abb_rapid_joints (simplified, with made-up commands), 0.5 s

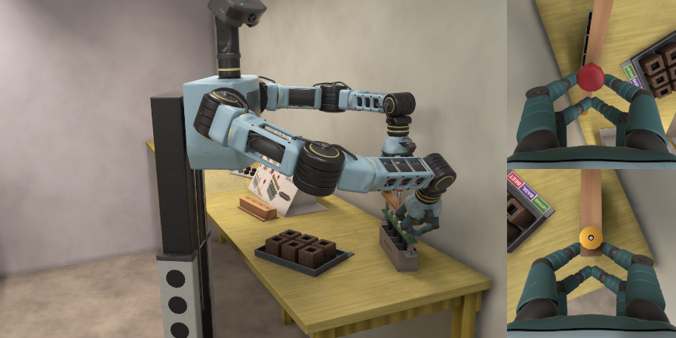R joints 67 29 -77 66 -76 70 -163, 547 -70 149, -10 56 -82, 98 17 0, 21, tips 18 -19 130, 19 18 130, -19 5 125, -19 -5 125. L joints 84 27 -85 85 -95 92 -102, 516 93 231, 0 0 -100, -94 -34 0, 29, tips 18 22 130, 19 -24 131, -19 -5 125, -19 5 125. Torso joints 832. Base. Camera 348 -1328 622, -17 96 -24, 99 17 -4
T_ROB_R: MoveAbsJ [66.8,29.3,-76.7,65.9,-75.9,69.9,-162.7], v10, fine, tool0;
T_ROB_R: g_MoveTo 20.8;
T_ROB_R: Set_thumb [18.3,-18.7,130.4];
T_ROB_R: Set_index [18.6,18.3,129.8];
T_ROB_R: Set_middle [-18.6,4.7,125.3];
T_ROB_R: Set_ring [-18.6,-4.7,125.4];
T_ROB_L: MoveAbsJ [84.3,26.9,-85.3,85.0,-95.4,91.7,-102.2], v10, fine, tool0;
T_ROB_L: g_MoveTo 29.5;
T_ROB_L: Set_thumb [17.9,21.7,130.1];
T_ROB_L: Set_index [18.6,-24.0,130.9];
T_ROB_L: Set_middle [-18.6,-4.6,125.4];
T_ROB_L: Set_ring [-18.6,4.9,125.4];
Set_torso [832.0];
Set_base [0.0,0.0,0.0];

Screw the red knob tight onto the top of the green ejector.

T_ROB_R: MoveAbsJ [66.7,29.4,-76.7,66.1,-75.9,69.7,-162.6], v10, fine, tool0;
T_ROB_R: g_MoveTo 6.4;
T_ROB_R: Set_thumb [18.5,12.3,114.9];
T_ROB_R: Set_index [20.6,-26.8,93.8];
T_ROB_R: Set_middle [-18.6,-24.0,102.1];
T_ROB_R: Set_ring [-18.6,23.9,102.2];
T_ROB_L: MoveAbsJ [85.2,25.1,-86.1,81.1,-94.9,91.2,-142.4], v40, fine, tool0;
T_ROB_L: g_MoveTo 15.0;
T_ROB_L: Set_thumb [18.9,-11.9,113.3];
T_ROB_L: Set_index [18.6,24.9,98.4];
T_ROB_L: Set_middle [-18.6,22.4,104.2];
T_ROB_L: Set_ring [-18.6,-23.0,103.5];
